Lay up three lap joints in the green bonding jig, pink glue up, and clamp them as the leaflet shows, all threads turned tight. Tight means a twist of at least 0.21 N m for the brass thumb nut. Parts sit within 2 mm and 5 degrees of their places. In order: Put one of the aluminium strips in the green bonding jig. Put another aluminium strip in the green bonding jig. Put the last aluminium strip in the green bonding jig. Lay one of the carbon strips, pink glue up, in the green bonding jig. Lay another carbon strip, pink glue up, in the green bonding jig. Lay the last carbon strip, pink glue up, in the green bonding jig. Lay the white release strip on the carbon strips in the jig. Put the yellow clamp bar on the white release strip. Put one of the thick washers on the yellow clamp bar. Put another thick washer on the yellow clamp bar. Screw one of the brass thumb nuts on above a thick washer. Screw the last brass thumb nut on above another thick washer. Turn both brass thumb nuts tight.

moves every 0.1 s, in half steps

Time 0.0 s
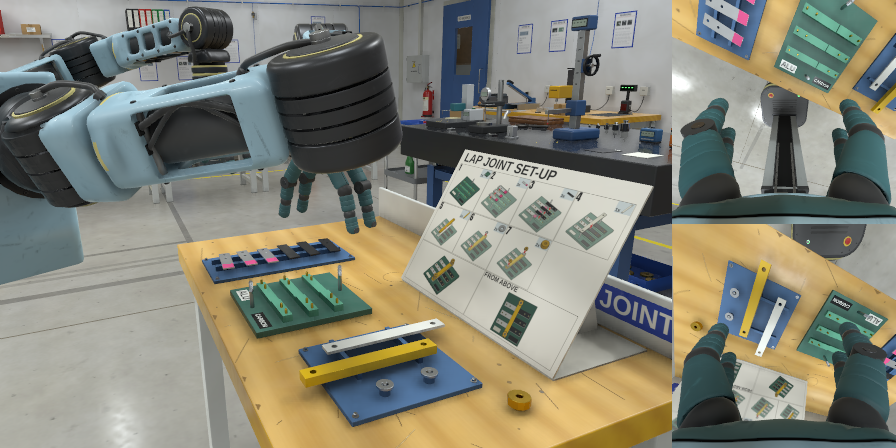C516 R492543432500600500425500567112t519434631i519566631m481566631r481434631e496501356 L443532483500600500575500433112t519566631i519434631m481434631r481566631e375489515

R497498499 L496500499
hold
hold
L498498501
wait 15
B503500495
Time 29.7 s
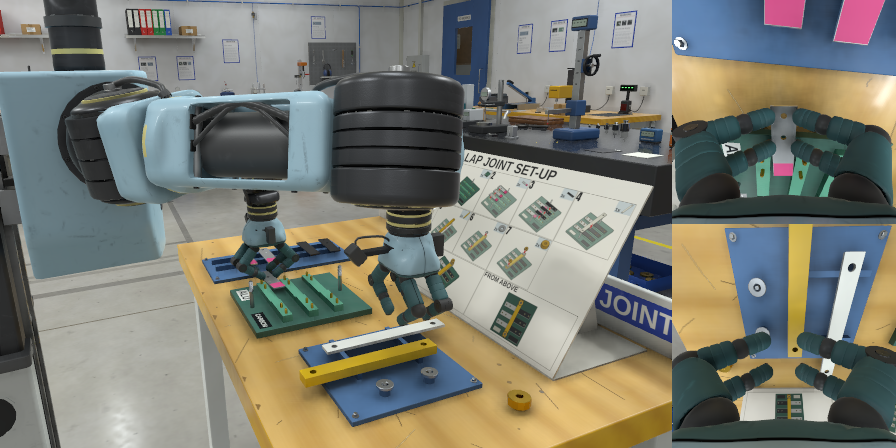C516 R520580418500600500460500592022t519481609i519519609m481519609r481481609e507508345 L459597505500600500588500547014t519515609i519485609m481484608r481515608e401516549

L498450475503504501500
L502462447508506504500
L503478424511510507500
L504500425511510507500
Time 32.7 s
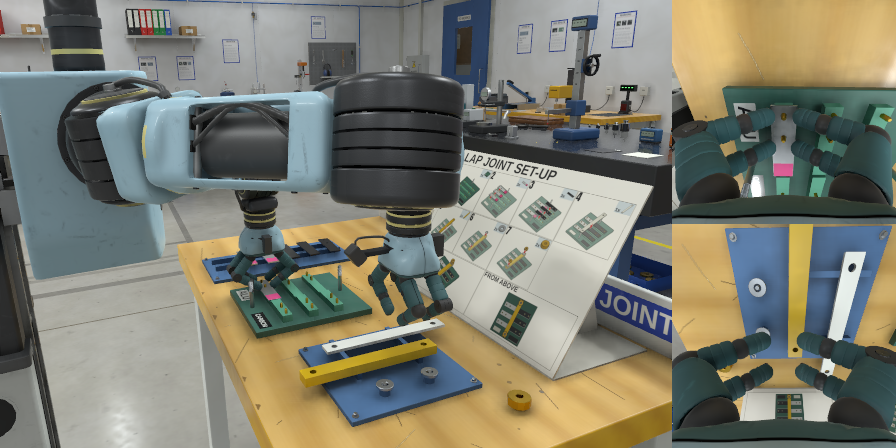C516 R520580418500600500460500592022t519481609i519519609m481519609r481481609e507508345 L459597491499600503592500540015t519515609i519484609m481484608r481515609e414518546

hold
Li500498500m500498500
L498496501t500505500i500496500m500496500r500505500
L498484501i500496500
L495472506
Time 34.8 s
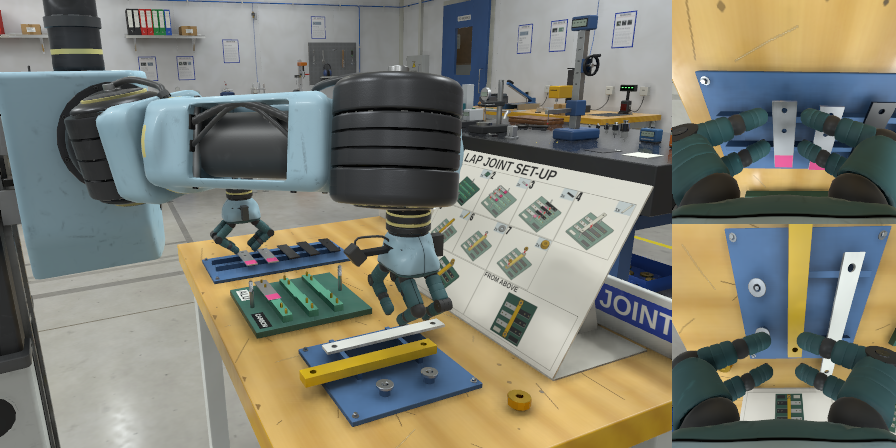C516 R520580418500600500460500592022t519481609i519519609m481519609r481481609e507508345 L441595541500600500592500540028t518522609i519478609m481479609r481522609e369515547

hold
hold
L499498498
hold
L501498497
hold
L499498498
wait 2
L499504498498502501500
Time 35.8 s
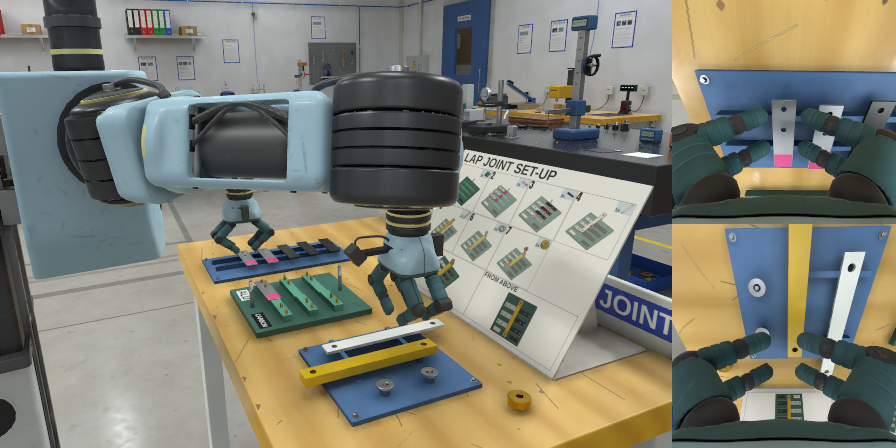C516 R520580418500600500460500592022t519481609i519519609m481519609r481481609e507508345 L441595541500600500592500540028t518522609i519478609m481479609r481522609e369515547

L499510498
L499514498
L499514498t500494500i500506500m500505500r500494500
L497510499t500496500i500503500m500502500r500497500
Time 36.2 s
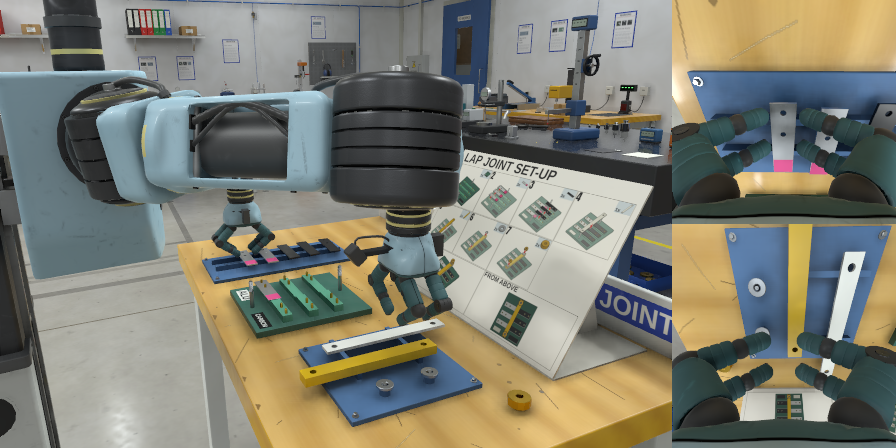C516 R520580418500600500460500592022t519481609i519519609m481519609r481481609e507508345 L441598540500600500592500539026t518521609i519479609m481479609r481521609e370515547

L497506499t500498499i500504499m500504499r500496499
Lt500495500i500505500m500504500r500495500
L499502498m500504501
Li500504501m500504501r500496501
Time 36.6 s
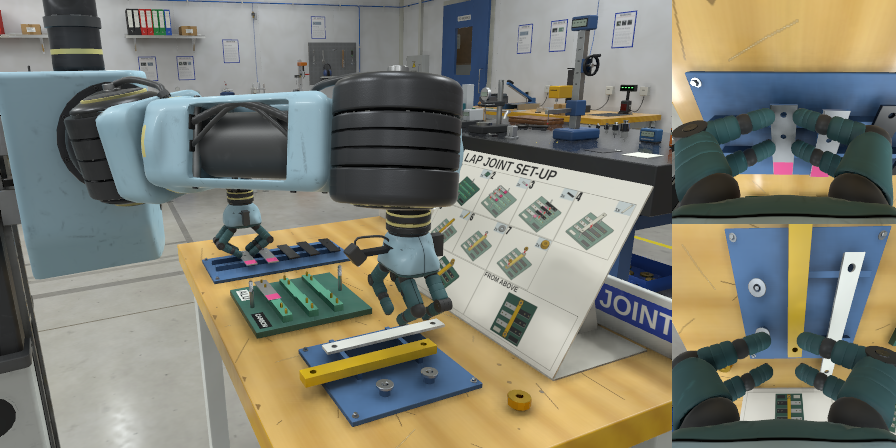C516 R520580418500600500460500592022t519481609i519519609m481519609r481481609e507508345 L441598540500600500592500540014t519515609i519484609m481484609r481515609e371515547

Lt500496501m500504501r500496501
Lt500499499i500501499m500501499r500499499
Lt500498498i500504497m500504497r500496497
Lt500496496i500507495m500507495r500494495
